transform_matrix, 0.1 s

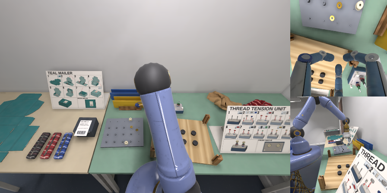R 498 -76 120, 0 -1 -100, 79 -61 0, 25, tips 0 -21 132, 18 10 132, -18 10 133. Base. Camera 18 125 789, 69 -22 -69, -31 -95 0
matrix: 0.612 0.791 -0.004 0.498 0.790 -0.612 -0.008 -0.076 -0.008 0.002 -1.000 0.120; gripper: 0.025; thumb: 0.000 -0.021 0.132; index: 0.018 0.010 0.132; middle: -0.018 0.010 0.133
base: 0.000 0.000 0.000

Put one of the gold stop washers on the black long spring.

matrix: 0.646 0.763 -0.013 0.489 0.763 -0.646 -0.005 -0.028 -0.012 -0.007 -1.000 0.095
